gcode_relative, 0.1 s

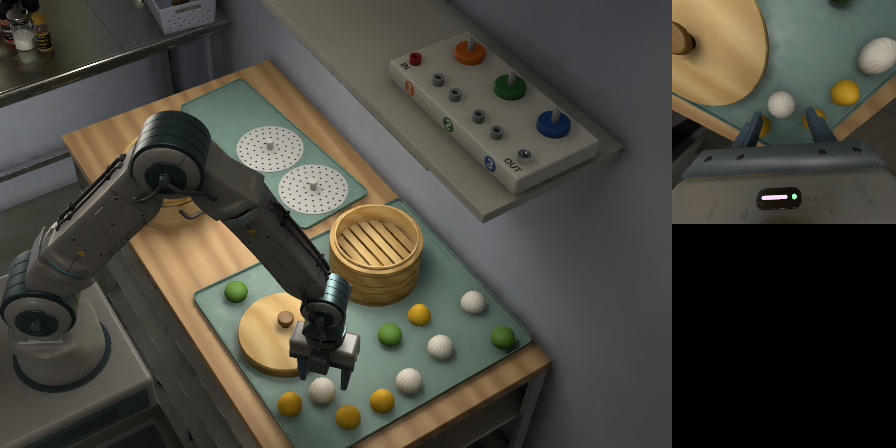R 431 -255 63, 1 1 -100, 67 -74 0, 62. Base. Camera -54 -1014 1442, 37 56 -74, 85 -53 2

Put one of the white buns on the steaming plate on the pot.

G4 P0
